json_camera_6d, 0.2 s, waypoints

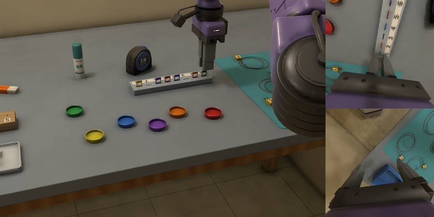R 552 -127 961, 0 85 52, -96 -15 24, 94. L 111 -116 1113, 0 85 53, -32 -50 81, 14. Camera 537, 0 -85 -52
{"right": {"position": [0.552, -0.127, 0.961], "rotation": [-0.283, 0.504, -0.816, -0.959, -0.147, 0.242], "gripper": 0.094}, "left": {"position": [0.111, -0.116, 1.113], "rotation": [-0.947, 0.171, -0.271, -0.320, -0.497, 0.807], "gripper": 0.014}}

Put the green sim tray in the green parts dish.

{"right": {"position": [0.552, -0.127, 0.961], "rotation": [-0.283, 0.504, -0.816, -0.959, -0.147, 0.242], "gripper": 0.094}, "left": {"position": [0.111, -0.105, 1.120], "rotation": [-0.947, 0.171, -0.272, -0.321, -0.498, 0.806], "gripper": 0.014}}
